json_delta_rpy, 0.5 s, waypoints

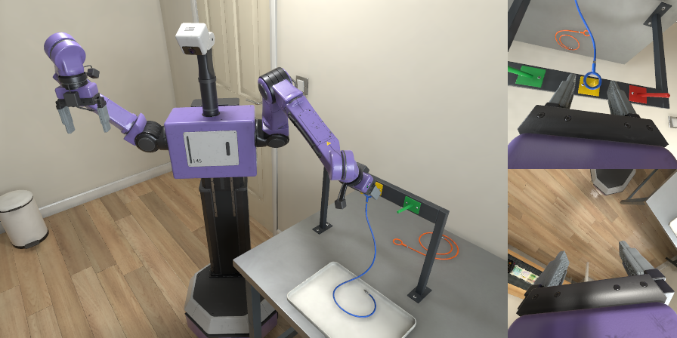R 383 -305 553, 0 0 -100, 0 100 0, 94. L 406 507 324, -46 54 -71, -76 -65 0, 60. Base. Camera 1287 186 928, -86 -2 -51, 0 100 -4

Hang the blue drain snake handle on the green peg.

{"right": {"position": {"x": -0.3, "y": -0.2, "z": 0.1}}, "left": {"position": {"x": -12.5, "y": 13.9, "z": -18.3}, "rotation": {"roll": 0.0, "pitch": -0.2, "yaw": -0.1}}}
